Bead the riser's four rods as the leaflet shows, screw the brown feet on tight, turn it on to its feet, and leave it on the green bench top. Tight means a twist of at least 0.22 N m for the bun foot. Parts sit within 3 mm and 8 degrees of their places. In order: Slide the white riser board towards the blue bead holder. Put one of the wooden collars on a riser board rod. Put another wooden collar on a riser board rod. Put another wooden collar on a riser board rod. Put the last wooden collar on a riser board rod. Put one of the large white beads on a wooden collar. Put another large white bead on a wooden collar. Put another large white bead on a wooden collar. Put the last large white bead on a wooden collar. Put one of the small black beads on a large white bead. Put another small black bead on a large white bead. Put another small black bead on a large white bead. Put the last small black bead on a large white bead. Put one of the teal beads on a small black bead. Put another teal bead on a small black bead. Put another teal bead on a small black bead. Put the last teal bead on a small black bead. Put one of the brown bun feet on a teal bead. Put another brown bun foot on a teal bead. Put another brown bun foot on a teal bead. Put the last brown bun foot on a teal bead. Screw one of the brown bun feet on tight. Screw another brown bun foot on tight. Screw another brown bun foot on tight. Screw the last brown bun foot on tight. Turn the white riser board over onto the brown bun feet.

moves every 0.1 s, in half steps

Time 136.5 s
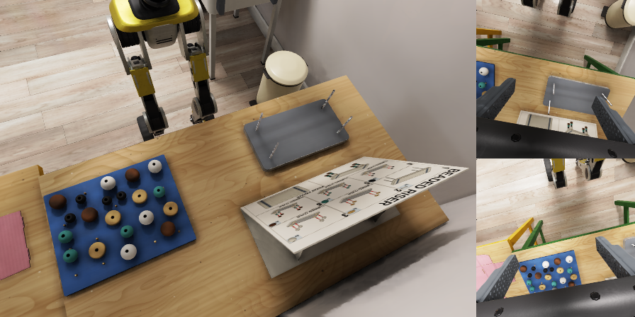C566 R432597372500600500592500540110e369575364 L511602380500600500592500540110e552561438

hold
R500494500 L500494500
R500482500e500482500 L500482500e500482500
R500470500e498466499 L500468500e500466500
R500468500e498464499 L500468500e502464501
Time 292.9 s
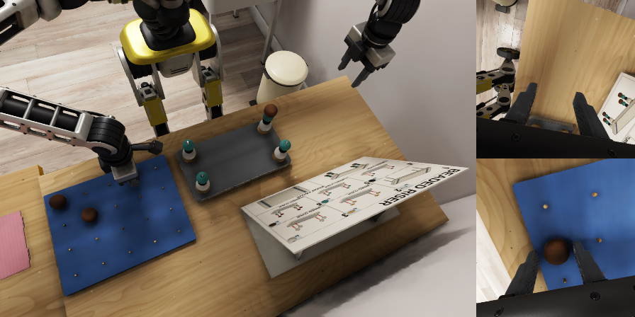C566 R445683313499600500542501409049e381597321 L586645376500600500547500412052e591602447

R500514500
hold
hold
R500498500500500500479
hold
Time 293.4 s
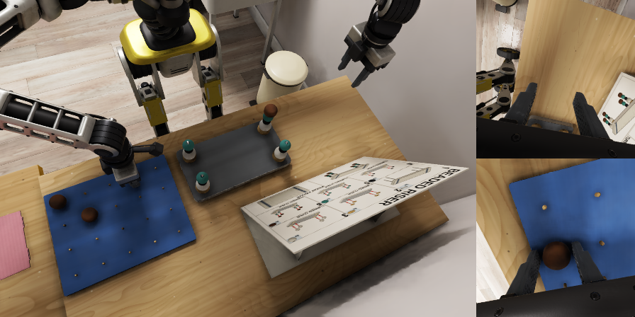C566 R445685313500600500542500409035e381598321 L586645376500600500547500412052e591602447

hold
hold
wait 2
R500480500
R502456500
R514430503500496500500
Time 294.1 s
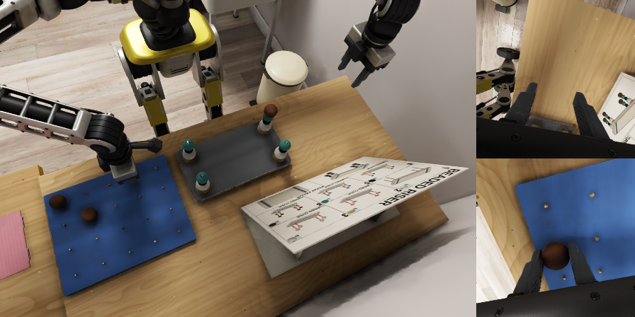C566 R445678313500600500542500409035e380596322 L586644376500600500547500412052e591602447

R532414505500492500500e515462497
R560424508500490500500e544456483
R581442513500488500500
R593454515500488500500
R597460516500488500500
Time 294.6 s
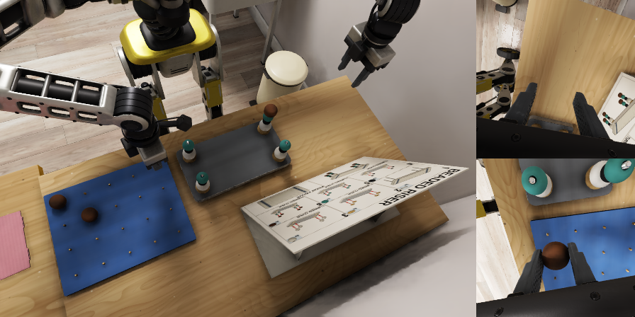C566 R465660316499600500552500414035e393586317 L586645376500600500547500412052e591602447

R597462516500488500500
R599462516500488498500
R599462516500488498500e595480495
R599466516500488498500e596480501
R601474517500488500500
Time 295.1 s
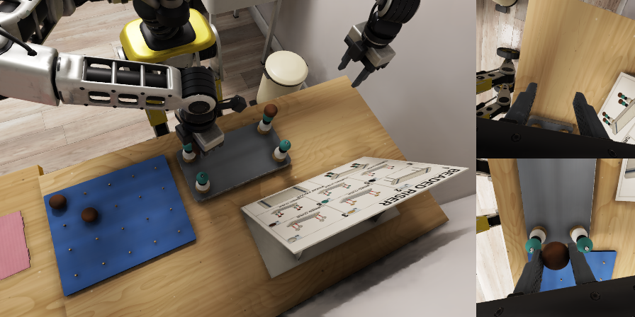C566 R492650320499600500561500421035e419581314 L586644376500600500547500412052e591602447

R601484517500488500500
R603496515498488498500
R603504515498488498500
R605510518500488498500
R603516515500488498500
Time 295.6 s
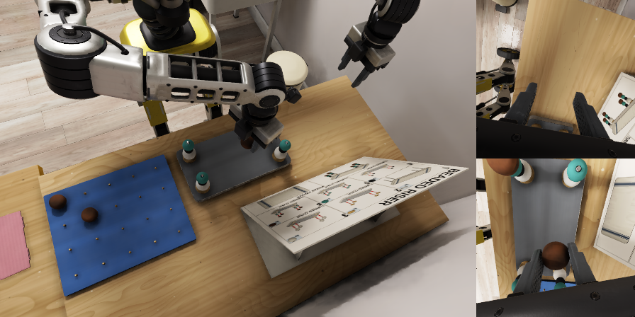C566 R521651325499600501570501429035e447584320 L586644376500600500547500412052e591601447

R603520515498488500500
R599518514498488500500
R579514512498490498500
R554510505498492498500
R527506499
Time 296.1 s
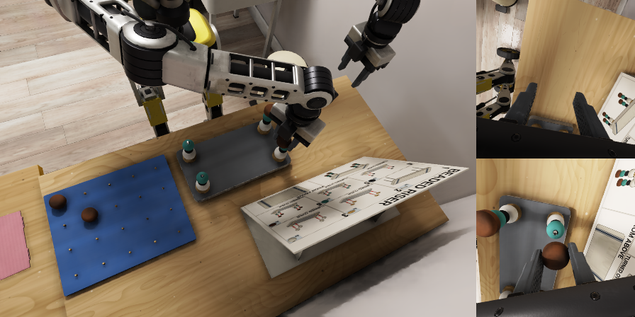C566 R542654329499600500576501435035e470592334 L586644376500600500547500412052e591601447

hold
hold
hold
hold
hold
R508504510
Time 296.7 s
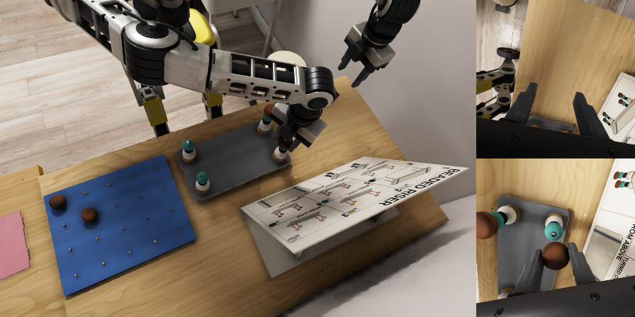C566 R542655328500600500576500435035e471593334 L586644376500600500547500412052e591601447

R517510518
R515514517
R510516510
R505516503
R502514500
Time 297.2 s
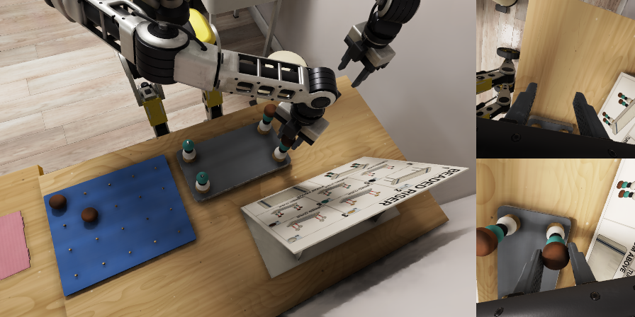C566 R545659332500600500576500435035e474595338 L586645376500600500547500412052e591601447

R500508502
R500504500
hold
hold
R500502500500542500500
R500502500500584500500
